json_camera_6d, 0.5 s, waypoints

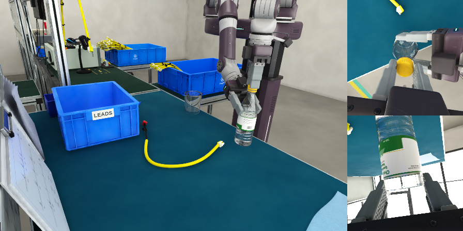R 257 -21 797, 21 79 -57, 97 -7 25, 59. L 260 -106 760, -3 92 40, 5 -40 92, 30. Camera 425, 3 -92 -40
{"right": {"position": [0.257, -0.021, 0.797], "rotation": [-0.159, 0.604, 0.781, 0.966, -0.070, 0.250], "gripper": 0.059}, "left": {"position": [0.260, -0.106, 0.760], "rotation": [-0.998, -0.049, 0.029, 0.047, -0.398, 0.916], "gripper": 0.030}}

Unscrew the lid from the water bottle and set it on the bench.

{"right": {"position": [0.256, -0.020, 0.797], "rotation": [-0.149, 0.603, 0.784, 0.967, -0.075, 0.242], "gripper": 0.045}, "left": {"position": [0.260, -0.107, 0.759], "rotation": [-0.517, 0.324, -0.792, -0.855, -0.227, 0.465], "gripper": 0.000}}
